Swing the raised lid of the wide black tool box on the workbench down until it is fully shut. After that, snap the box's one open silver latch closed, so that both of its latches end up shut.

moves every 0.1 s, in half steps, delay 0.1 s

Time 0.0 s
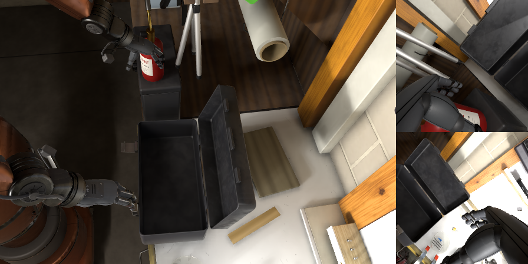C559 R467688318500600501599500515080t513490603i518589604m503590605r489590602e379604290 L478707431500600500401500484081t513510603i518411604m503411605r489410602e392615424

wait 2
R506506502
R514516507502498501500
R525526515506494502500
R534538518508494503500
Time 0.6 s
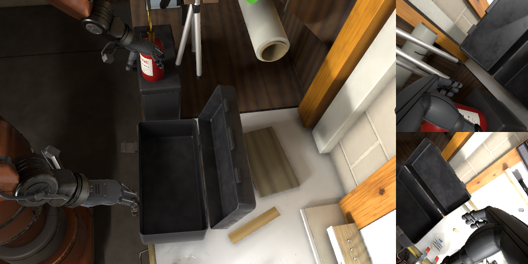C559 R469690319499600502599500516080t513490603i518589604m503590605r489590602e381605290 L478707431500600500401500484081t513510603i518411604m503411605r489410602e392615424

R539550522510494501500
R544560526512492502500
R547570529515492501500e580546489
R548580531517494499500e585558485
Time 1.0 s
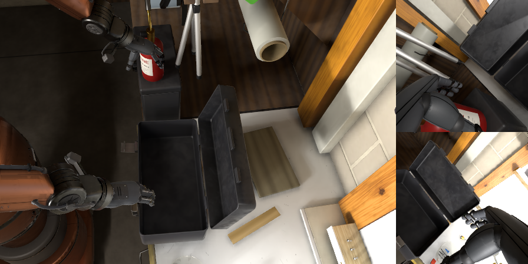C559 R477702325497599510598501522080t513490603i518589604m503590605r489590602e394610291 L478707431500600500401500484081t513510603i518411604m503411605r489410602e392615424

R546588533521494501500e584566482
R543594534523496501500e582578482
R542598531525500500500
R536596529528502499500
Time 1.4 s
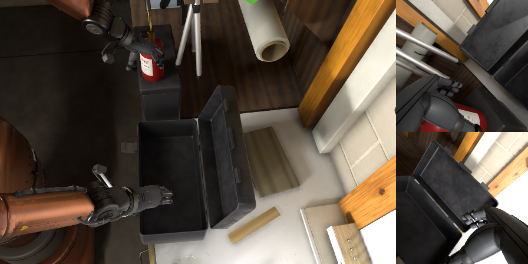C559 R487721332495597525597498525080t513490603i518589604m503590605r489590602e412624287 L478707431500600500401500484081t513510603i518411604m503411605r489410602e392615424

R531592527528504497500
R524588523527508496500e548596478 L498498499
R521584520524510498500e537596477
R516574514522510497500e528590480
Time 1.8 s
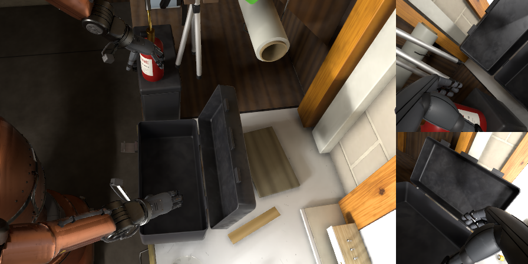C559 R493738338497591542598493521080t513490603i518589604m503590605r489590602e425645282 L478707431500600500401500484081t513510603i518411604m503411605r489410602e392615424

R513562513520510496500e518580483
R508552509518510498500
R506542506513508498500
R503528503509506499500
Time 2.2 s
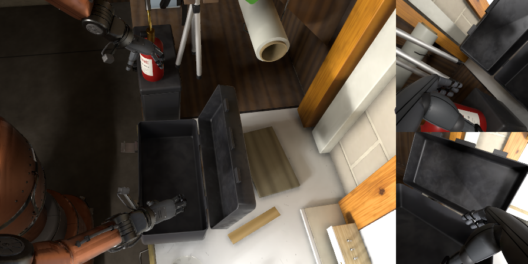C559 R497753341503583556599489511080t513490603i518589604m503590605r489590602e429662278 L478707431500600500401500484081t513510603i518411604m503411605r489410602e392615424

R501516503504504499500
hold
hold
hold
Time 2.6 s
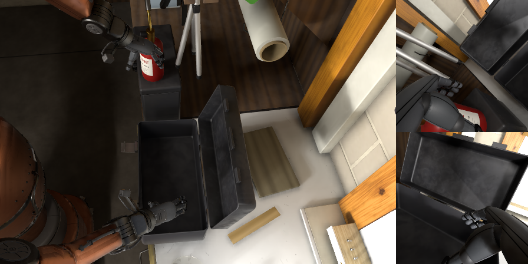C559 R497757342505581558599488509080t513490603i518589604m503590605r489590602e430668277 L478707431500600500401500484081t513510603i518411604m503411605r489410602e392615424

hold
R488506498
R476514496501502498500
R467514493
R463510496500500500500
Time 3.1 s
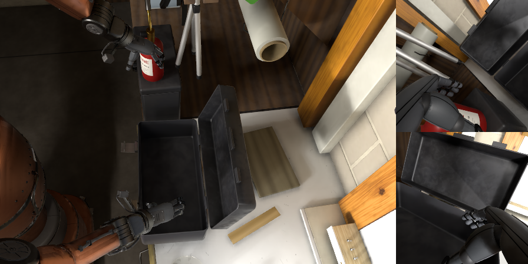C559 R496758341505581558599488509080t513490603i518589604m503590605r489590602e430667277 L478707431500600500401500484081t513510603i518411604m503411605r489410602e392615424

R463506496
R465504498
R467504497
R469506498
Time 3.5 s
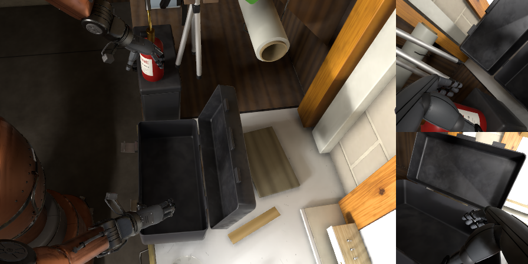C559 R488760340506581558599487508080t513491604i518589604m503590605r489590602e429665276 L478707431500600500401500484081t513510603i518411604m503411605r489410602e392615424

R482502498t500498499
Rt500498499
Rt500498499
hold
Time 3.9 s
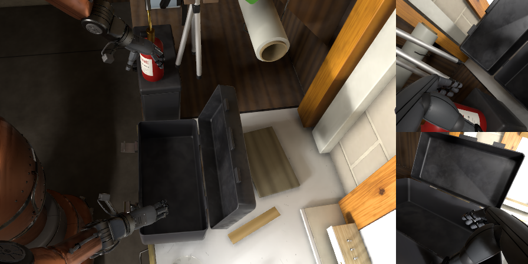C559 R484760340506581558599488508080t513490603i518589604m503590605r489590602e429665275 L478707431500600500401500484081t513510603i518411604m503411605r489410602e392615424

hold
hold
hold
hold
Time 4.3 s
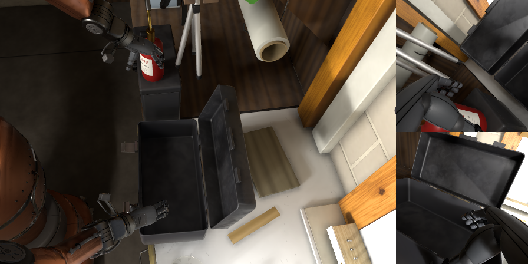C559 R484760340505581558599488508080t513489603i518589604m503590605r489590602e429665275 L478707431500600500401500484081t513510603i518411604m503411605r489410602e392615424

hold
hold
Rt500500501
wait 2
R512494502
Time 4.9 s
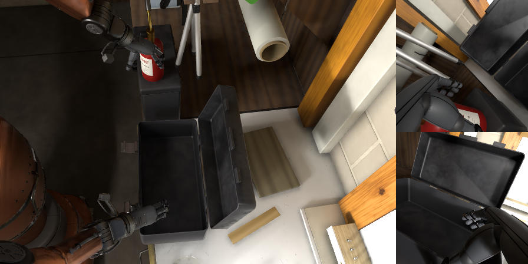C559 R484760340505581558599488508080t513489603i518589604m503590605r489590602e429665275 L478707431500600500401500484081t513510603i518411604m503411605r489410602e392615424

R526486505
R537472510499500497500
R542458519499500496500
R545440530499500491500
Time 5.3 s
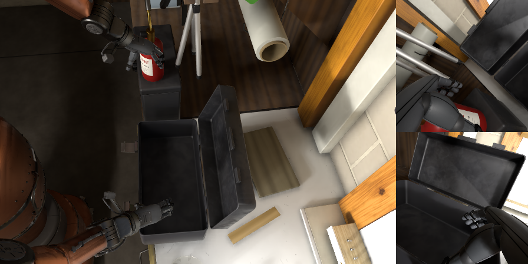C559 R488758341506582558599487508080t513489603i518589604m503590605r489590602e429664277 L478707431500600500401500484081t513510603i518411604m503411605r489410602e392615424

R547426535499502491500
R550418540497502490500
R552418541497502490500
R552418539498500489500
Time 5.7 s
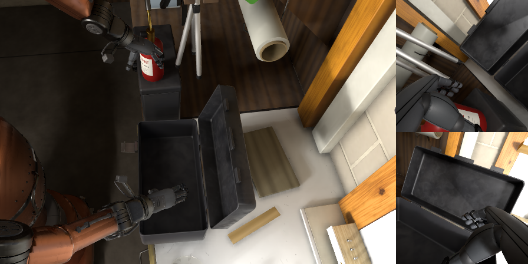C559 R498745347510582557598482507080t513489603i518589604m503590605r489590602e430655284 L478707431500600500401500484081t513510603i518411604m503411605r489410602e392615424

R552418539498500489500
R550418540498502489500
R550418540497502490500
R553418542497500490500
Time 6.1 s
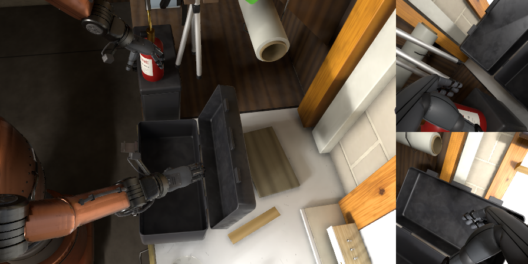C559 R509728355517582555596475508080t513489603i518589604m503590605r489590602e431646293 L478707431500600500401500484081t513510603i518411604m503411605r489410602e392615424

R554424540498500489500
R557438536499502491500
R560456533499502491500
R566482529
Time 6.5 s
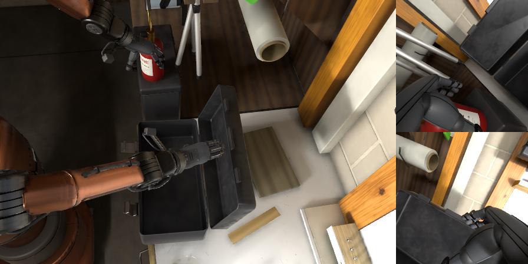C559 R521711364523581554594468508080t513489603i518589604m503590605r489590602e431643302 L478707431500600500401500484081t513510603i518411604m503411605r489410602e392615424

R567506525498500495500
R570524524499500496500
R571532522499502496500
R555532512499502496500
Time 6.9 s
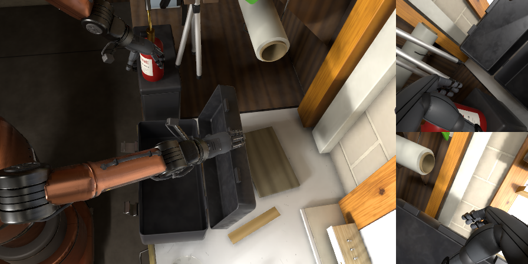C559 R537710371526581553593464508080t513489603i518589604m503590605r489590602e438656310 L478707431500600500401500484081t513510603i518411604m503411605r489410602e392615424

R535520508
R519510500
hold
hold
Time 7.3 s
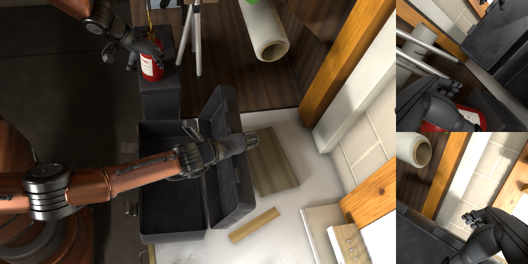C559 R546715373528580552592463508080t513489603i518589604m503590605r489590602e441672317 L478707431500600500401500484081t513510603i518411604m503411605r489410602e392615424

hold
R500514500
R500530500
R498538499
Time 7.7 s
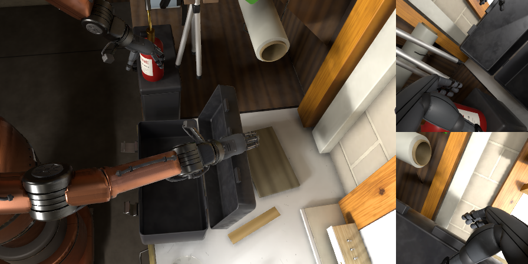C559 R546716373528580552592462508080t513489603i518589604m503590605r489590602e441673317 L478707431500600500401500484081t513510603i518411604m503411605r489410602e392615424

R494534500
R482518498503500499500
R467500497503498497500
R453482496504498493500
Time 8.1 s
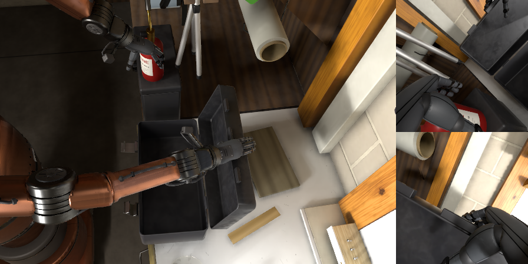C559 R544723373528580553592462507080t513489603i518589604m503590605r489590602e441675315 L478707431500600500401500484081t513510603i518411604m503411605r489410602e392615424

R441478494507498492500
R430482493508496490500
R422486492508496488500
R418494493509496486500m500498500
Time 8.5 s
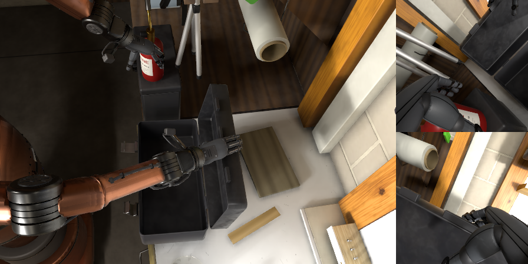C559 R533719372533576557589456507080t513489603i518589604m503591605r490592602e438661305 L478707431500600500401500484081t513510603i518411604m503411605r489410602e392615424

R417502495510494484500r500497501
R419514496508494482500
R424522495509494480500m500497501
R425532496509492480500i499498501m500497501r499496501
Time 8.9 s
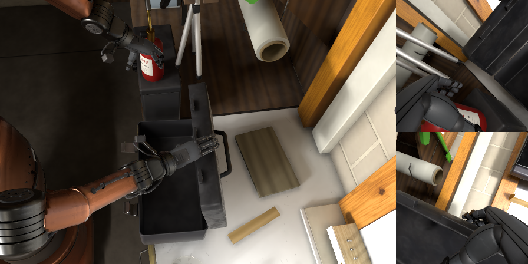C559 R516718370541567562583444506080t513489603i518590604m503591605r490592601e435655296 L478707431500600500401500484081t513510603i518411604m503411605r489410602e392615424

R427538496509492480500m500499501r499496501
R431540498508494475500m500501500r500499500
R432544496509494474500r500501500
R438548496509492474500i500501500
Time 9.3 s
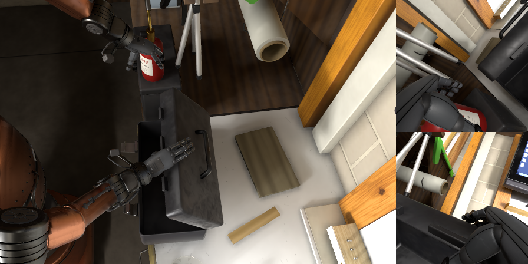C559 R501725369548556567572431506080t513489603i517589604m503589606r489588602e435663289 L478707431500600500401500484081t513510603i518411604m503411605r489410602e392615424

R442554495509492474500
R449560495508492471500e505584504 Le499500502
R453562496507492468500t500501500
R457562496507492468500
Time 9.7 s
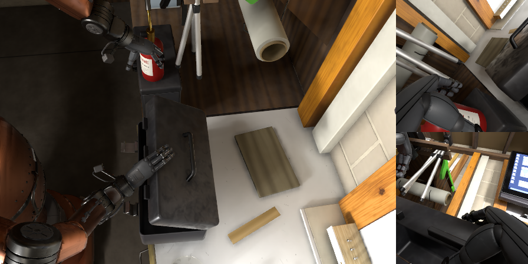C559 R489735368555541573556417505080t513489603i517588604m503590605r489590602e436679288 L478707431500600500401500484081t513510603i518411604m503411605r489410602e392615424

R461558495506492470500r500501500
R463546496505494472500
R468534495506494477500
R473526497503494484500t499502501
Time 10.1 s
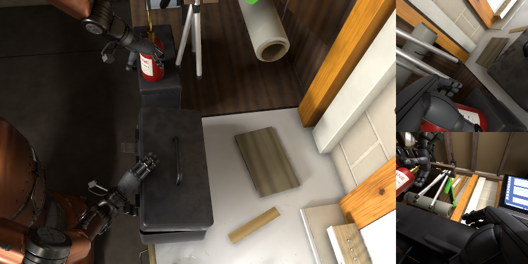C559 R480747368559525577535407503080t513489603i517588605m503590605r489591602e435697290 L478707431500600500401500484081t513510603i518411604m503411605r489410602e392615424

R477522499501496490500r500499500
R482518498500498494500
R487518500501500496500t500504501
R488518498501500498500t500505501
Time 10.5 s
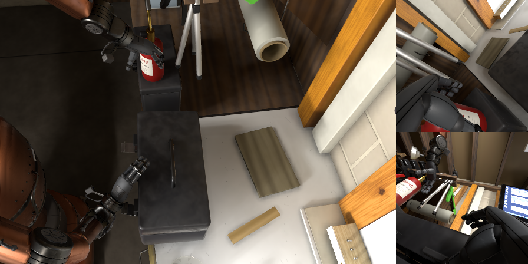C559 R475751367558518579527404502080t513487603i517588605m503590605r489590602e433704292 L478707431500600500401500484081t513510603i518411604m503411605r489410602e392615424

R485520499t500505501
R482518498
R479516499t500499500
R485510499t500498500
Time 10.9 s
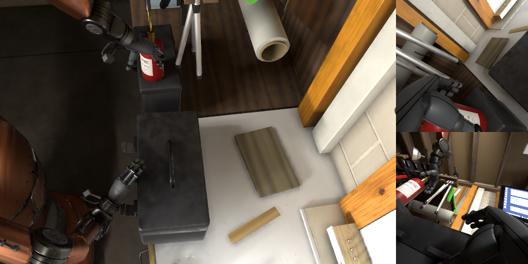C559 R471756367559517579526403502080t513492603i517588605m503590605r489590602e432707292 L478707431500600500401500484081t513510603i518411604m503411605r489410602e392615424

Rt500498500
Rt500499500
R500500500
R497502501
R492506512497500497500
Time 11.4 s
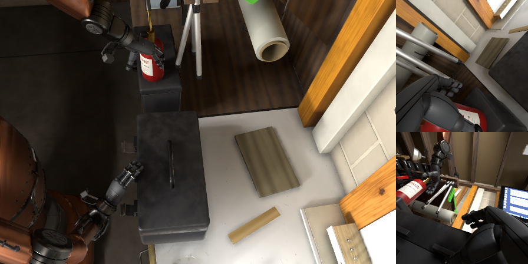C559 R470757367559517579526403502080t512490603i517588605m503590605r489590602e431709292 L478707431500600500401500484081t513510603i518411604m503411605r489410602e392615424

R484514528492498493500
R476526547489498490500
R466534562485498489500
R466534569483498488500
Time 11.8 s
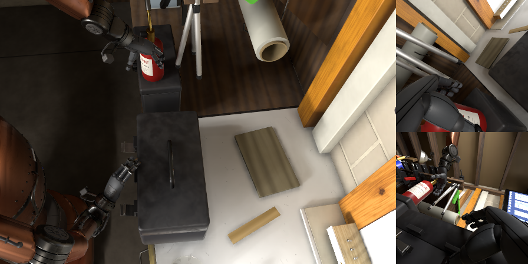C559 R467761372559519579522403507080t512490603i517588605m503590605r489590602e431712297 L478707431500600500401500484081t513510603i518411604m503411605r489410602e392615424

R471530573485498489500
R484518571490498492500
R494508566
R501498558
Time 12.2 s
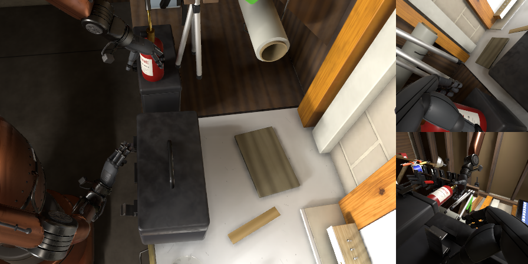C559 R461767387559522578514403517080t512489603i517588605m503590605r489590602e431717307 L478707431500600500401500484081t513510603i518411604m503411605r489410602e392615424

R502490545
R502474526
R501462511
R501456503
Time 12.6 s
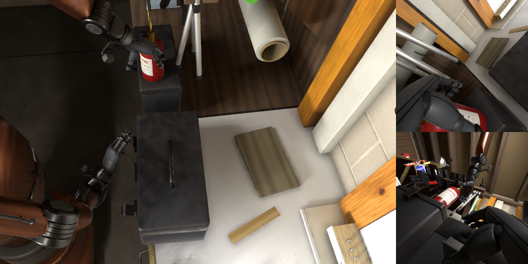C559 R461765397559523578514403518080t513489603i517588605m503590605r489590602e431717313 L478707431500600500401500484081t513510603i518411604m503411605r489410602e392615424

R502454501
R506458500
R511464499
R515472499
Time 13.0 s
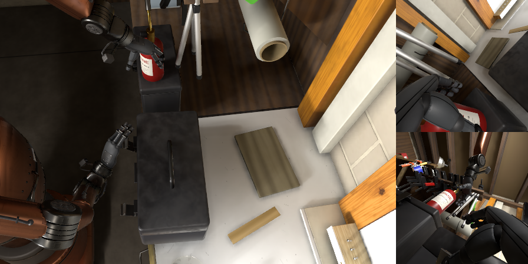C559 R462757397559523577514403518080t513489603i517588605m503590605r489590602e435710311 L478707431500600500401500484081t513510603i518411604m503411605r489410602e392615424

R517480499
R517488499
R513494498
R498498487
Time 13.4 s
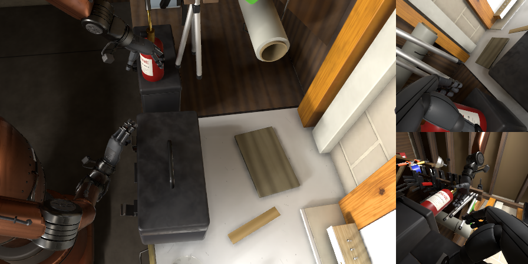C559 R465751397559523578514403518080t513489603i517588605m503590605r489590602e436706310 L478707431500600500401500484081t513510603i518411604m503411605r489410602e392615424

R484500473
R475502456502502501500
R475504438503502503500
R483508420504504506500
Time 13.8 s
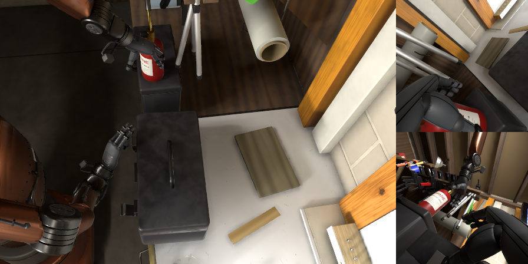C559 R463751392559523577514403518080t513489603i517588605m503590605r489590602e436705306 L478707431500600500401500484081t513510603i518411604m503411605r489410602e392615424

R496510406507504511500
R502514395508504513500
R503514393509506511500
R503514393509506511500
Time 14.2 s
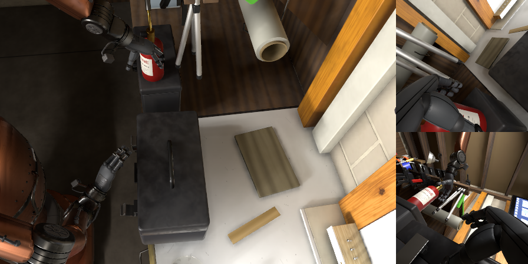C559 R461754373560524577522403513080t513489603i517588605m503590605r489590602e433704293 L478707431500600500401500484081t513510603i518411604m503411605r489410602e392615424

R505514394509506511500
R504514402506506513500
R507512412507506511500
R516504434506504508500
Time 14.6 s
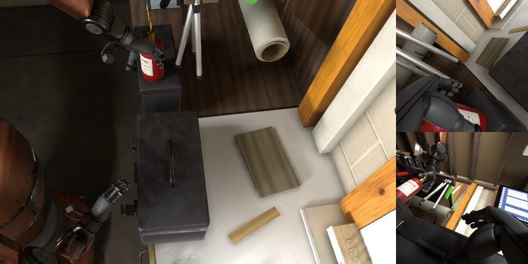C559 R462757350561524575531405506080t513489603i517588605m503590605r489590602e428703280 L478707431500600500401500484081t513510603i518411604m503411605r489410602e392615424

R526496456
R532488475
R536484487
R530480498
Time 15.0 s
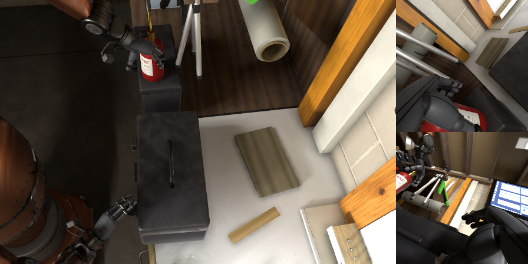C559 R466757340562525575534406503080t513489603i517588605m503590605r489590602e426700275 L478707431500600500401500484081t513510603i518411604m503411605r489410602e392615424

R521480501
R516482501
R515488501
R510494501
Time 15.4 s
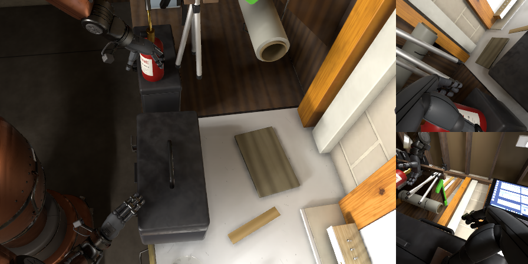C559 R472753339562525575534406503080t513489603i517588605m503590605r489590602e428696275 L478707431500600500401500484081t513510603i518411604m503411605r489410602e392615424

hold
hold
Rt498502501
R498498499
R486494491t498503501
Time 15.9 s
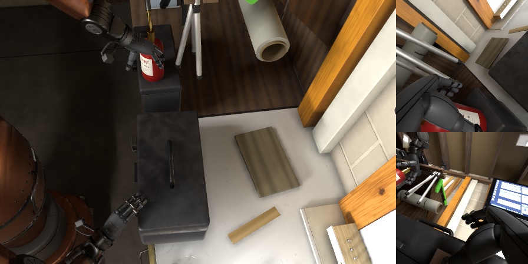C559 R474752339562525575534406503080t514488603i517588605m503590605r489590602e428696275 L478707431500600500401500484081t513510603i518411604m503411605r489410602e392615424

R475488481
R464480469499500502500
R463468460500502506500t501500500
R476448452497504514500
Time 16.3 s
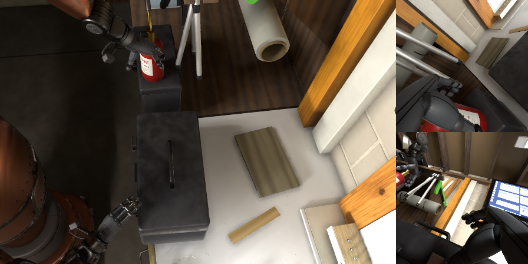C559 R469750335562525574535406503080t512490603i517588605m503590605r489590602e426693272 L478707431500600500401500484081t513510603i518411604m503411605r489410602e392615424

R493434445495506521500
R503424442493508525500t500499500
R507424443493508525500
R505438453495506520500
